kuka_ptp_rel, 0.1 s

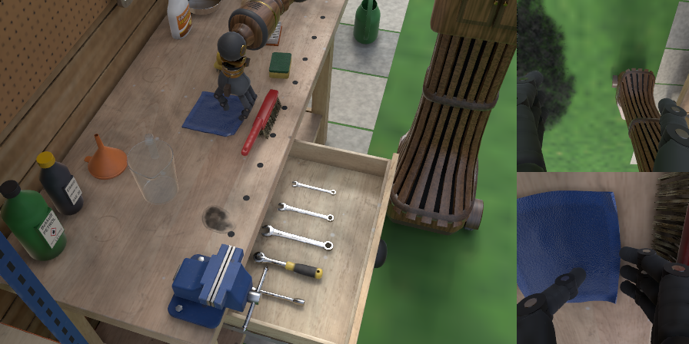R joints 9 64 78 60 -93 -99, 457 -660 206, 0 -4 -100, 3 100 -4, 39, tips 0 -29 145, 23 27 146, 0 28 146, -23 28 146. L joints -10 141 120 -47 58 -68, 435 370 454, 0 0 -100, 0 -100 0, 126, tips 0 76 145, 23 -74 147, 0 -74 147, -23 -74 147. Torso joints 791. Camera 1517 -176 1350, -58 -23 -78, -32 95 -5

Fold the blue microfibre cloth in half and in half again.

R: PTP_REL {A1 -0.94, A2 -0.21, A3 0.24, A4 -0.03, A5 0.96, A6 -0.12}
R: GRIP(38.8)
L: PTP_REL {A1 0.24, A2 -0.20, A3 0.18, A4 -0.21, A5 0.12, A6 0.19}
